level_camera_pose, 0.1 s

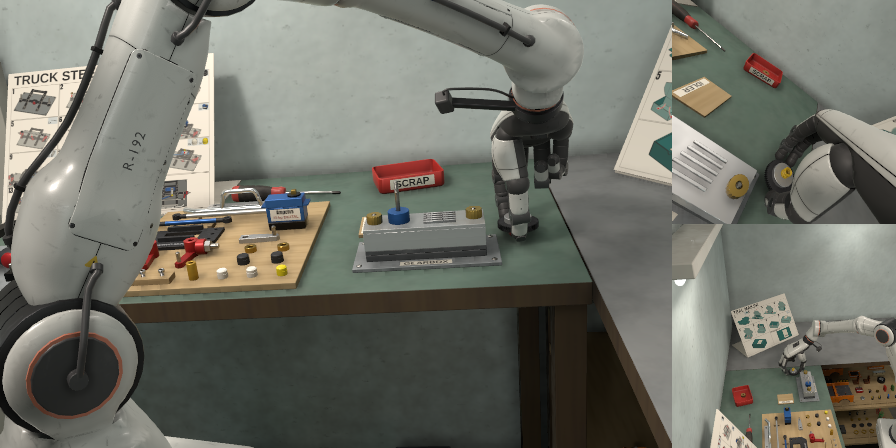R 219 374 984, 1 100 2, 13 -2 99, 51, tips 22 30 177, 34 101 178, 9 102 178, -14 57 93, -30 56 84. Base. Camera 400, -4 34 94, 99 11 0
R555593496501600502513498599051t500500500i500500500m500500500r500500500l500500500 B500500500

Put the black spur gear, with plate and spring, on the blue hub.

R555593496501600502513498599044t500501500i500494500m500497500
